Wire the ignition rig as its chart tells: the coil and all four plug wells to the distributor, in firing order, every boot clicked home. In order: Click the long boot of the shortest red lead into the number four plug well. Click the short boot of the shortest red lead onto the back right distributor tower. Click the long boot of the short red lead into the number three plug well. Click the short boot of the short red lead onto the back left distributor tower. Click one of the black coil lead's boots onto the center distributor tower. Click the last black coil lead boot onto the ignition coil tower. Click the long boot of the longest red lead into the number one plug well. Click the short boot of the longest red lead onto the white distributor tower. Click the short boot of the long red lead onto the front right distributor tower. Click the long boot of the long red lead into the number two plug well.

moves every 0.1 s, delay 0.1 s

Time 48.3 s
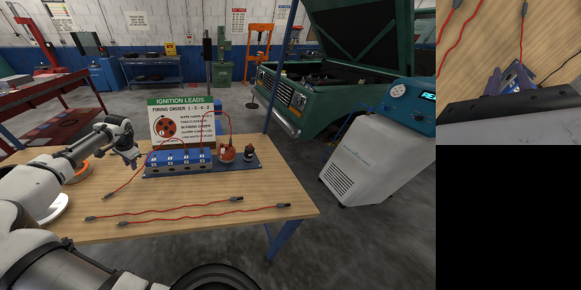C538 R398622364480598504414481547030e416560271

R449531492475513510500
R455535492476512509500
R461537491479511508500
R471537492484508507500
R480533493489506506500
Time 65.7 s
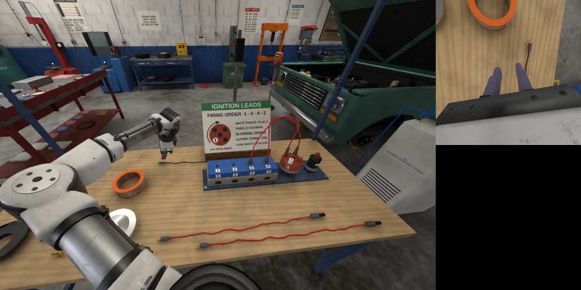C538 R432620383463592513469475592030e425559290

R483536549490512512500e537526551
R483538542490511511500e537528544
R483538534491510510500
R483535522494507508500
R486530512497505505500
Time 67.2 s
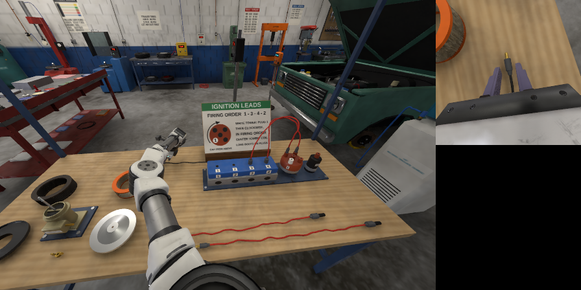C538 R414657410444583506498491600030e447586319

R495509500500500500500
hold
hold
R500499500500500500470
hold
hold
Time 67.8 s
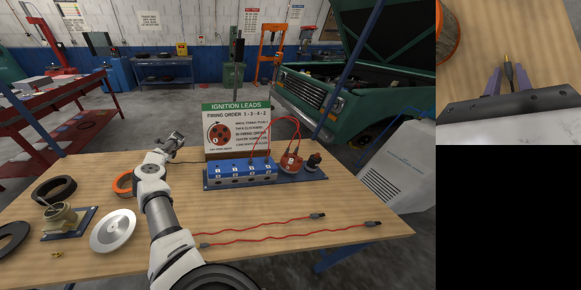C538 R412661410444583506498491600030e448589319

hold
hold
hold
hold
hold
R501486500501499499500e497489500
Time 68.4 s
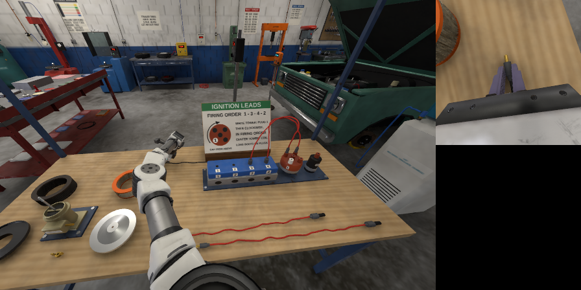C538 R412661410444583506498491600015e448589319

R501471500502497498500e494480498
R501456499504494494500e489474494
R503451498506491491500e488474492
R504446497507489489500e488471490
R506446496507488488500e490473489
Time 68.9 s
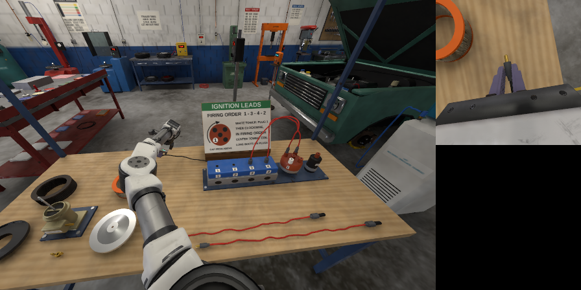C538 R413642410451587507487485598015e444579317

R507446494508488488500e489472489
R509447493508488488500
R509447491508488488500
R510447490508487488500
R511447489508487488500
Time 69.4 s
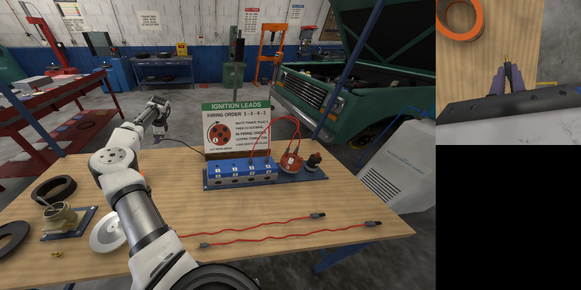C538 R417615406468594512463476590015e438565310

R513448488508488488500e491476483
R513449486508488488500e491476481
R514449485508488488500e491478481
R515451483508488488500e490480479
R517452480508488488500e489481476
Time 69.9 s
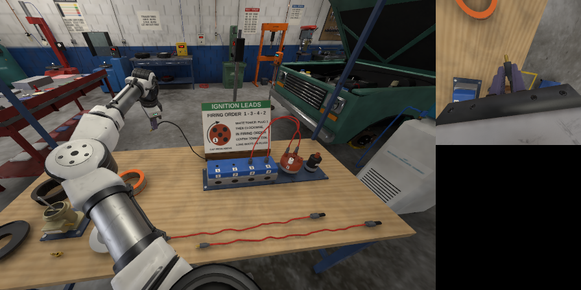C538 R424588400485597521439474575015e433554300

R519456475508488488500e486484471
R521460470508488488500e484486466
R523466465508488488500e482489460
R525472461508488488500e479500460
R527479458508488488500e477512461
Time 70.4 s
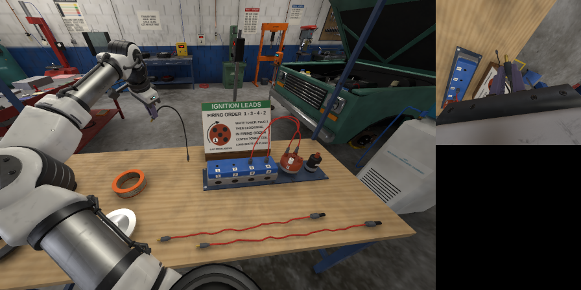C538 R435567385498594533420479556015e426545284

R527485456508488487500e478514459
R527491455508489487500e481513455
R527495454507489488500e484512453
R526497454507489488500e487513454
R525497457507489488500e490513456
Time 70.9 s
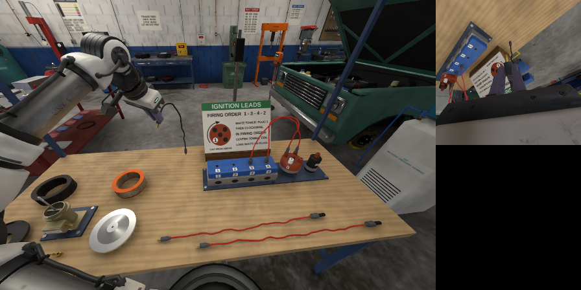C538 R450560360509587549406491533015e415551256

R521498464506491490500
R516499473505493493500
R509500485503496496500
R503500495501499498500
hold
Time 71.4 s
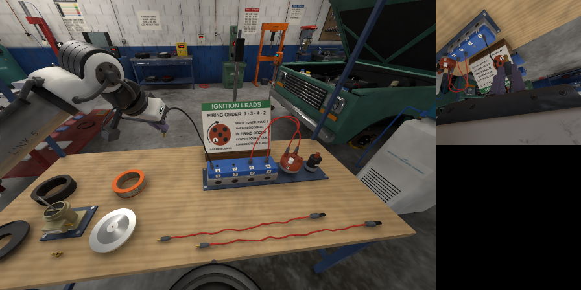C538 R457560348512582556403499523015e413555245

hold
hold
hold
hold
R499500501
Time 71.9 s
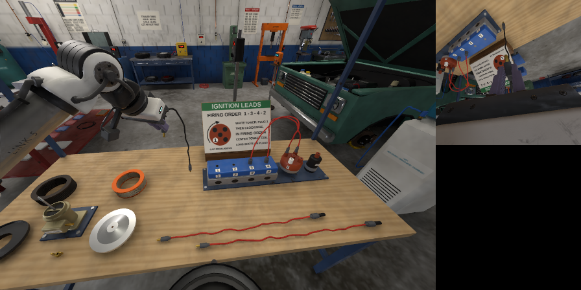C538 R457560348513582556403500523015e413556245

hold
hold
hold
hold
hold
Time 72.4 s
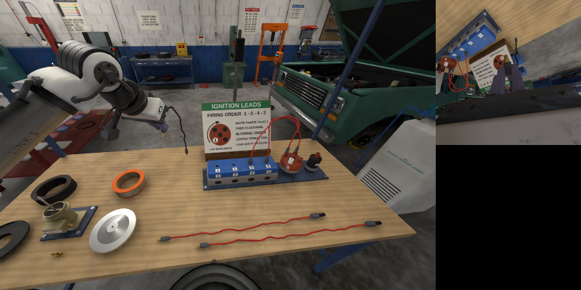C538 R457560348513582556403500523015e413556245

hold
hold
hold
hold
hold
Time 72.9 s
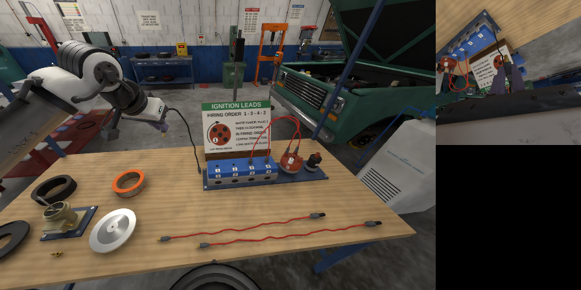C538 R457560348513582556403500523015e413556245

hold
hold
hold
hold
hold
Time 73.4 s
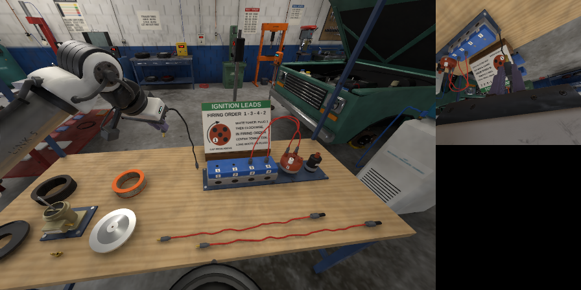C538 R457560348513582556403500523015e413556245

hold
hold
hold
hold
hold
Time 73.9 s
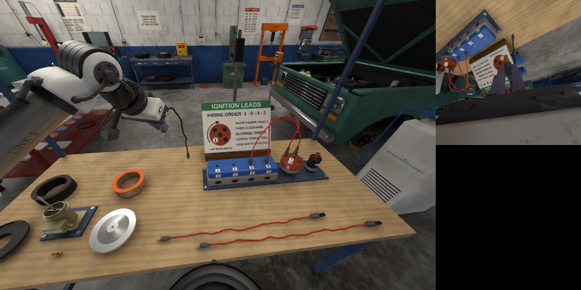C538 R457560348513582556403500523015e413556245

hold
hold
hold
hold
hold
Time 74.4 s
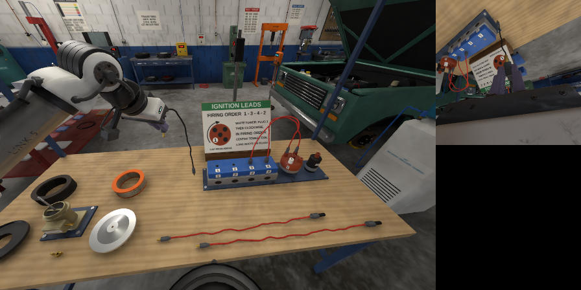C538 R457560348513582556403500523015e413556245

hold
hold
hold
hold
hold
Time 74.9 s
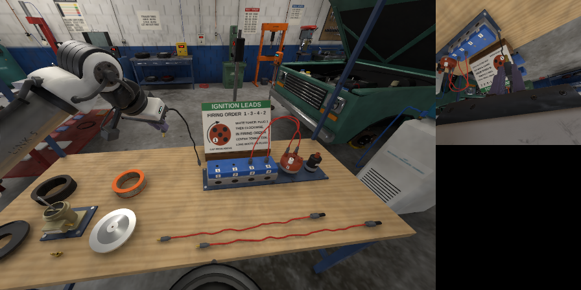C538 R457560348513582556403500523015e413556245

hold
hold
hold
hold
hold
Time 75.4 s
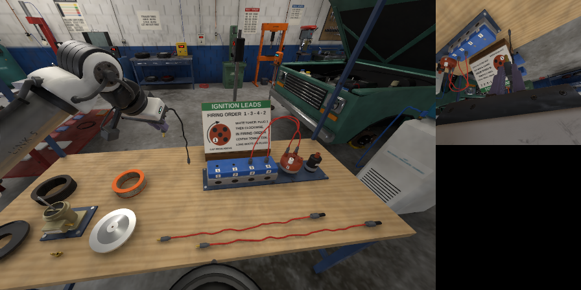C538 R457560348513582556403500523015e413556245

hold
hold
hold
hold
hold
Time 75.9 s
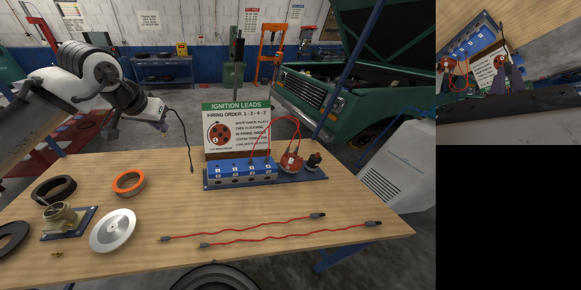C538 R457560348513582556403500523015e413556245

hold
hold
hold
hold
hold
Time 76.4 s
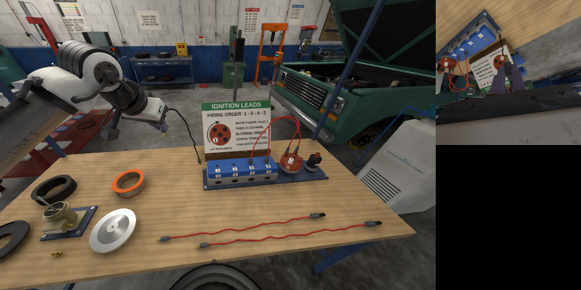C538 R457560348513582556403500523015e413556245

hold
hold
hold
hold
hold
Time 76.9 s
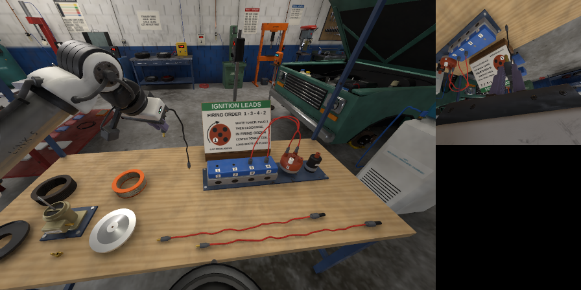C538 R457560348513582556403500523015e413556245

hold
hold
hold
B500499500
B498495500
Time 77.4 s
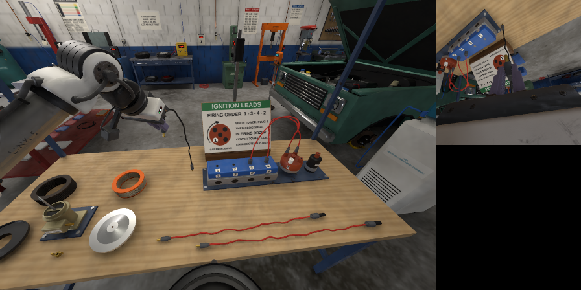C538 R457560348513582556403500523015e413556245

B496489500
B493483500
B491477500
B489472500
B488467500
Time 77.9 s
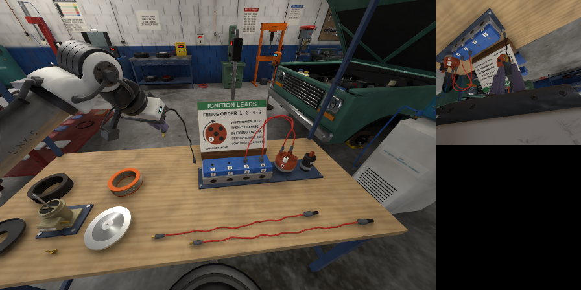C538 R457560348513582556403500523015e412556245

B487464500
B485460500
B484458500
B483456500
B483456500
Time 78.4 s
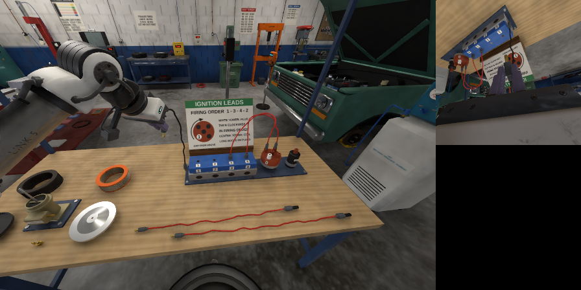C538 R457560348513582556403500523015e411556246

B483456500
B484457500
B485459500
B486462500
B487465500
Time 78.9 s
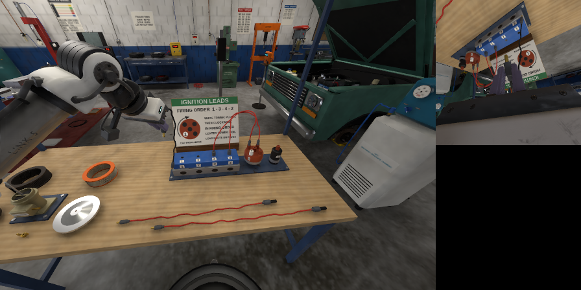C538 R457560348513582556403500523015e413556245

B488469500
B490473500
B492479500
B494485500
B496491500
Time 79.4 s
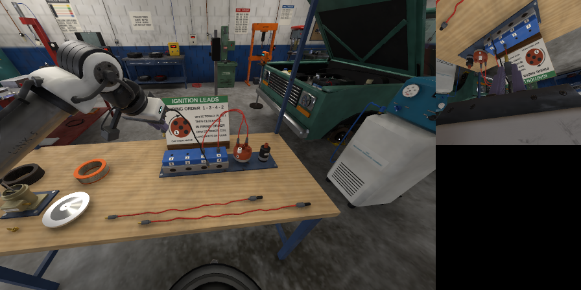C538 R457559348513582556403500523015e412556245

hold
hold
hold
hold
hold
